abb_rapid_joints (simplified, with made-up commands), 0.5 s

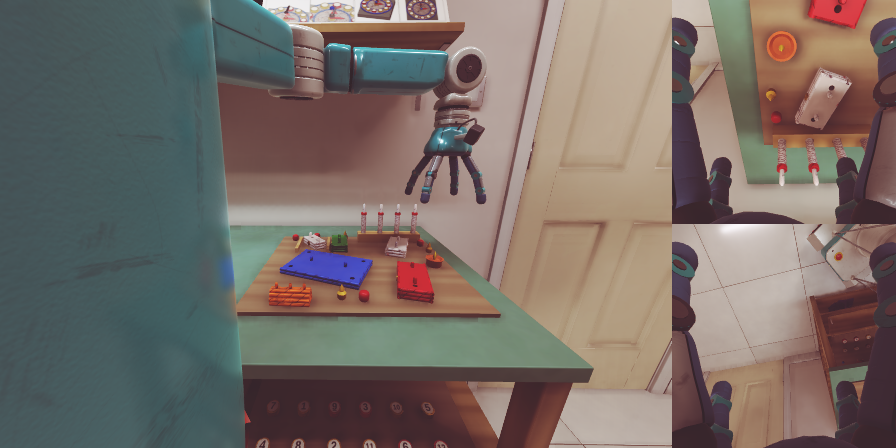R joints 20 146 6 99 -30 102 106, 274 -389 1248, 0 0 -100, 0 100 0, 126, tips 0 -73 123, 72 0 123, 0 72 123, -72 0 123. L joints 88 65 -79 76 100 -89 42, 548 370 969, -1 1 -100, -97 -23 0, 126, tips 0 73 123, 73 0 123, 0 -73 123, -73 0 123. Torso joints 398. Base. Head 60 16. Camera 124 81 1037, 49 83 -27, 86 -51 0
T_ROB_R: MoveAbsJ [20.3,146.3,5.9,99.3,-29.8,102.2,106.3], v10, fine, tool0;
T_ROB_R: g_MoveTo 126.1;
T_ROB_R: Set_thumb [0.0,-72.5,123.2];
T_ROB_R: Set_index [72.4,0.0,123.3];
T_ROB_R: Set_middle [0.0,72.4,123.3];
T_ROB_R: Set_ring [-72.4,0.0,123.3];
T_ROB_L: MoveAbsJ [88.2,65.2,-79.1,75.6,100.3,-89.2,41.9], v10, fine, tool0;
T_ROB_L: g_MoveTo 126.1;
T_ROB_L: Set_thumb [0.0,72.7,123.1];
T_ROB_L: Set_index [72.8,0.0,123.1];
T_ROB_L: Set_middle [0.0,-72.8,123.1];
T_ROB_L: Set_ring [-72.8,0.0,123.1];
Set_torso [397.7];
Set_base [0.0,0.0,0.0];
Set_head [59.5,15.9];

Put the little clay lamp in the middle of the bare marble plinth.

T_ROB_R: MoveAbsJ [20.2,146.4,6.0,99.3,-29.7,102.2,106.4], v10, fine, tool0;
T_ROB_L: MoveAbsJ [85.6,64.7,-79.5,76.1,99.1,-86.4,46.7], v60, fine, tool0;
T_ROB_L: g_MoveTo 109.5;
T_ROB_L: Set_thumb [0.0,60.3,123.2];
T_ROB_L: Set_index [60.3,0.0,123.2];
T_ROB_L: Set_middle [0.0,-60.3,123.2];
T_ROB_L: Set_ring [-60.3,0.0,123.2];
Set_base [0.1,0.0,0.0];
Set_head [59.4,16.0];
